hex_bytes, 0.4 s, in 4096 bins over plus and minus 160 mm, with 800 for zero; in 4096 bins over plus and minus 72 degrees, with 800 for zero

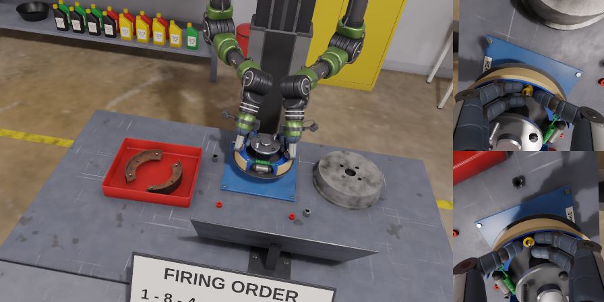R 120 873 986, 3 100 6, 40 -6 91, 13, tips 0 -16 128, 12 17 132, -12 11 130. L 263 873 965, -1 100 6, 10 6 -99, 13, tips 0 16 128, 12 -17 131, -12 -10 130. Base. Camera 1821, 5 67 74, 100 -7 0

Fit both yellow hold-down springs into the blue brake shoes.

7EE6C55CB800800800CAC8007C080280083C7F380087F80D7F893B5C47F27FE800C6980082C8018007CB7EF800775801800800800
